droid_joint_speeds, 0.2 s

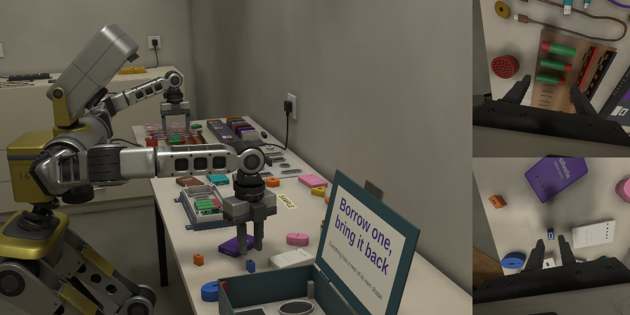R joints 117 48 -122 64 -69 88 -110, 529 -397 860, 0 0 -100, 86 51 0, 28. L joints 99 103 -81 86 86 -108 -94, 258 619 856, 0 0 -100, 97 24 0, 78. Torso joints 230. Base. Camera 516 -1533 1430, -1 95 -30, 100 0 -3

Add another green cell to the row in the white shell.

[0.00, 0.00, 0.00, 0.00, 0.00, 0.00, 0.00, 0.75, -0.06, 0.07, -0.12, 0.15, 0.06, 0.18, 0.14, 0.29, 0.000, 0.000, 0.000, 0.00]
